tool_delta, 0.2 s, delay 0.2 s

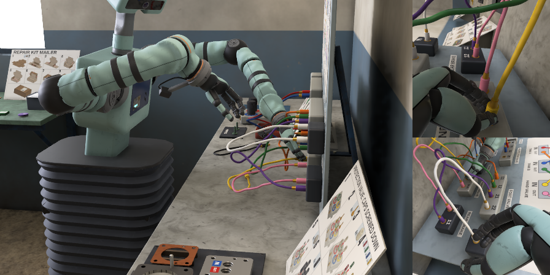R 59 312 1266, 53 79 -31, 51 0 86, 27, tips 13 19 105, 18 59 105, 3 59 105. L 279 527 1600, 58 77 -27, 16 22 96, 7, tips 14 -30 104, 19 -50 106, 9 -50 106. Base. Camera 659, 0 28 96, 100 2 0

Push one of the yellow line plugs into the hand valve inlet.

R499501501500500500501t500500500i500500500m500501500 L499501503499500500493t504466480i497527485m496516491 B500500500
